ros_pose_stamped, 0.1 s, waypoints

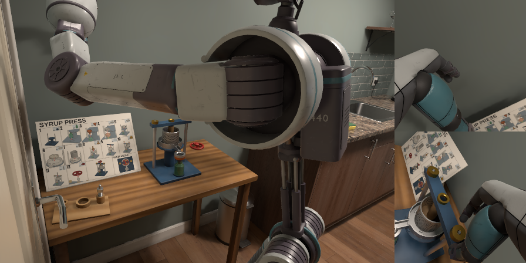R 586 -339 280, 1 0 -100, 91 41 1, 31, tips 21 22 153, 22 93 154, 9 54 93. L 861 47 618, 0 0 -100, -94 33 1, 119, tips 21 14 152, 30 -130 154, 6 -130 154. Base. Camera -184 685 705, 52 -77 -37, -80 -59 8
right_pose: {position: {x: 0.5863, y: -0.3387, z: 0.2801}, orientation: {x: 0.545, y: 0.839, z: 0.002, w: 0.006}}
right_gripper: {position: 0.0307}
right_thumb: {thumb_x: 0.0214, thumb_y: 0.0224, thumb_z: 0.1529}
right_index: {index_x: 0.0217, index_y: 0.0933, index_z: 0.1544}
right_middle: {middle_x: 0.0089, middle_y: 0.0538, middle_z: 0.0926}
left_pose: {position: {x: 0.8615, y: 0.0470, z: 0.6183}, orientation: {x: 0.577, y: -0.817, z: -0.003, w: 0.001}}
left_gripper: {position: 0.1190}
left_thumb: {thumb_x: 0.0214, thumb_y: 0.0135, thumb_z: 0.1519}
left_index: {index_x: 0.0299, index_y: -0.1296, index_z: 0.1536}
left_middle: {middle_x: 0.0058, middle_y: -0.1301, middle_z: 0.1545}
base: {forward: 0.0000, left: 0.0000, turn_left: 0.000}

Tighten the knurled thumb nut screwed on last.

right_pose: {position: {x: 0.5863, y: -0.3397, z: 0.2771}, orientation: {x: 0.548, y: 0.837, z: 0.000, w: 0.007}}
right_gripper: {position: 0.0302}
right_thumb: {thumb_x: 0.0214, thumb_y: 0.0225, thumb_z: 0.1529}
right_index: {index_x: 0.0216, index_y: 0.0926, index_z: 0.1552}
right_middle: {middle_x: 0.0088, middle_y: 0.0541, middle_z: 0.0911}
left_pose: {position: {x: 0.8615, y: 0.0478, z: 0.6176}, orientation: {x: 0.577, y: -0.817, z: -0.003, w: 0.000}}
left_thumb: {thumb_x: 0.0213, thumb_y: 0.0135, thumb_z: 0.1519}
base: {forward: 0.0001, left: -0.0002, turn_left: 0.000}
